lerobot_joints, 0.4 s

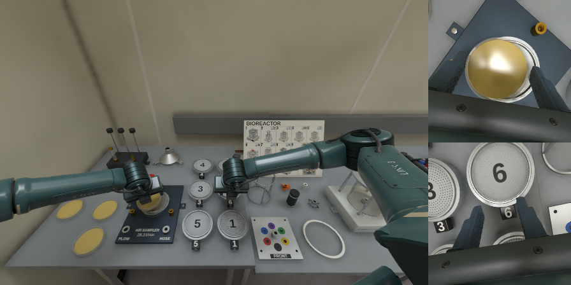R joints 80 48 -105 113 -130 73 96, 470 -218 72, 37 -14 -92, -35 -94 0, 45. L joints 86 19 -111 86 -119 62 85, 557 75 68, 41 4 -91, 10 -100 0, 85. Torso joints 488. Base. Camera 113 -30 574, 78 -28 -56, -34 -94 0
{"right_j1.pos": 80.3, "right_j2.pos": 47.8, "right_j3.pos": -105.3, "right_j4.pos": 112.5, "right_j5.pos": -129.8, "right_j6.pos": 72.8, "right_j7.pos": 95.8, "right_grip.pos": 41, "left_j1.pos": 86.1, "left_j2.pos": 19.4, "left_j3.pos": -111.5, "left_j4.pos": 85.7, "left_j5.pos": -118.6, "left_j6.pos": 62.1, "left_j7.pos": 84.7, "left_grip.pos": 78, "t1.pos": 487.8, "forward.pos": 0.0, "left.pos": 0.0, "turn_left.pos": 0.0}

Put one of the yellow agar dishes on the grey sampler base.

{"right_j1.pos": 75.4, "right_j2.pos": 48.0, "right_j3.pos": -107.1, "right_j4.pos": 112.0, "right_j5.pos": -135.7, "right_j6.pos": 70.0, "right_j7.pos": 98.2, "right_grip.pos": 41, "left_j1.pos": 84.0, "left_j2.pos": 16.4, "left_j3.pos": -111.3, "left_j4.pos": 82.2, "left_j5.pos": -119.4, "left_j6.pos": 61.1, "left_j7.pos": 85.3, "left_grip.pos": 75, "t1.pos": 487.8, "forward.pos": -0.1, "left.pos": 0.1, "turn_left.pos": 0.0}
